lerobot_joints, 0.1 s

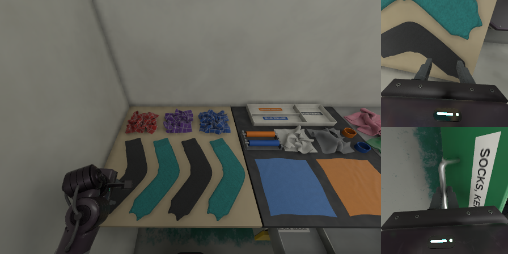R joints -38 22 57 63 -59 -2 88, 144 -596 676, 58 0 -82, 82 1 58, 12. L joints -22 13 -3 135 33 -99 65, 362 275 893, 25 6 -97, -97 5 -25, 56. Torso joints 758. Base. Head 0 46. Camera 132 -1 1470, 70 0 -72, 0 -100 0
{"right_j1.pos": -38.4, "right_j2.pos": 21.7, "right_j3.pos": 56.7, "right_j4.pos": 63.1, "right_j5.pos": -59.4, "right_j6.pos": -1.8, "right_j7.pos": 88.4, "right_grip.pos": 11, "left_j1.pos": -22.1, "left_j2.pos": 12.8, "left_j3.pos": -3.4, "left_j4.pos": 134.9, "left_j5.pos": 33.2, "left_j6.pos": -99.2, "left_j7.pos": 64.6, "left_grip.pos": 51, "t1.pos": 757.6, "forward.pos": 0.0, "left.pos": 0.0, "turn_left.pos": 0.0, "pan.pos": 0.0, "tilt.pos": 45.9}

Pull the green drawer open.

{"right_j1.pos": -41.1, "right_j2.pos": 21.5, "right_j3.pos": 57.9, "right_j4.pos": 61.1, "right_j5.pos": -60.5, "right_j6.pos": 1.0, "right_j7.pos": 86.5, "right_grip.pos": 0, "left_j1.pos": -22.1, "left_j2.pos": 12.9, "left_j3.pos": -3.5, "left_j4.pos": 134.9, "left_j5.pos": 33.2, "left_j6.pos": -99.2, "left_j7.pos": 64.7, "left_grip.pos": 51, "t1.pos": 757.6, "forward.pos": -0.1, "left.pos": -0.3, "turn_left.pos": 0.0, "pan.pos": 0.0, "tilt.pos": 45.9}
